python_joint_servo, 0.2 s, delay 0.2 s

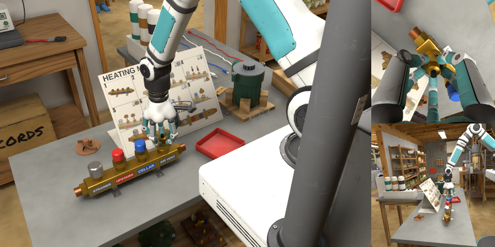R joints -12 38 112 0 30 -73, 534 105 120, 0 0 -100, 7 100 0, 33, tips 0 -24 146, 23 -8 146, 14 20 147, -15 20 147, -23 -7 146. Torso joints 783. Base. Camera -226 468 783, 70 -41 -59, -53 -85 -4
arm.servo_j([-0.217, 0.665, 1.954, -0.001, 0.523, -1.280])
arm.gripper.move(0.033)
arm.move_thumb(0.000, -0.024, 0.146)
arm.move_index(0.023, -0.008, 0.146)
arm.move_middle(0.014, 0.020, 0.147)
arm.move_ring(-0.015, 0.020, 0.147)
arm.move_little(-0.023, -0.007, 0.146)
torso.move(0.783)
base.move(0.000, 0.000, 0.000)

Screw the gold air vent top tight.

arm.servo_j([-0.218, 0.665, 1.955, -0.007, 0.523, -2.132])
arm.move_thumb(0.000, -0.025, 0.146)
arm.move_index(0.024, -0.007, 0.146)
arm.move_middle(0.014, 0.020, 0.146)
arm.move_ring(-0.015, 0.020, 0.146)
arm.move_little(-0.024, -0.008, 0.146)
